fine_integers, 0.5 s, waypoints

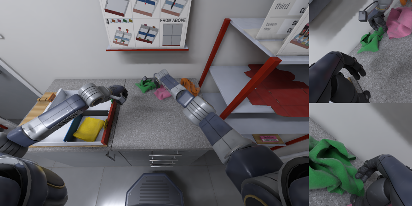R 759 -14 30, 14 1 -99, 98 11 14, 32, tips 15 23 124, 24 70 126, 6 71 126, -10 40 66, -21 39 60. L 526 182 130, 14 -4 -99, -96 26 -14, 30, tips 15 -25 124, 24 -69 125, 6 -70 125, -10 -40 66, -22 -39 59. Base. Head 0 52. Camera 110 1 635, 61 0 -79, 0 -100 0
75890,-1439,3034,20334,22667,1540,3238,1469,2325,12444,2397,7040,12564,641,7086,12576,-1002,4034,6612,-2139,3916,5972,52571,18218,13041,-18529,24250,-1730,2968,1501,-2482,12407,2375,-6927,12507,613,-6973,12498,-986,-4002,6586,-2168,-3944,5914,0,0,0,-4,9076

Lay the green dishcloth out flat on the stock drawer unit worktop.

75947,-1422,2136,20341,22667,1542,3235,1457,2336,12444,2400,7031,12565,644,7079,12579,-1002,4034,6619,-2146,3927,5979,52590,18215,13030,-18528,24249,-1729,2993,1513,-2450,12413,2372,-6933,12505,610,-6980,12495,-987,-4002,6596,-2106,-3886,5909,3,2,-1,-10,9074
